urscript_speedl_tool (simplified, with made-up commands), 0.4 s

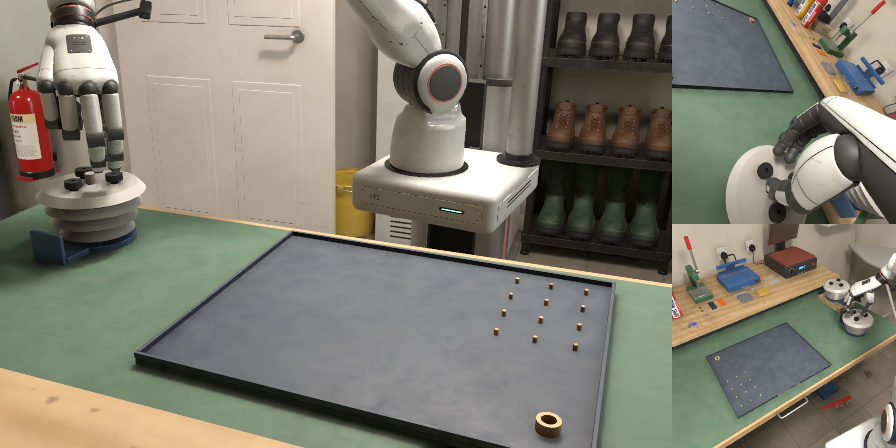R -355 295 1044, -2 100 1, 35 1 -94, 34, tips 22 39 177, 34 94 178, 9 94 178, -14 57 94, -30 55 85. Base. Camera 1263, 0 36 93, 100 0 0

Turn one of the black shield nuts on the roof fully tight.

speedl(in_tool([0.016, -0.002, -0.001, -0.01, -0.02, -0.83]), a=5)
rq_move(191)
set_thumb([0.000, 0.000, 0.000])
set_index([0.000, 0.000, 0.000])
set_middle([0.000, 0.000, 0.000])
set_ring([0.000, 0.000, 0.000])
set_little([0.000, 0.000, 0.000])
set_base([0.000, 0.000, 0.000])
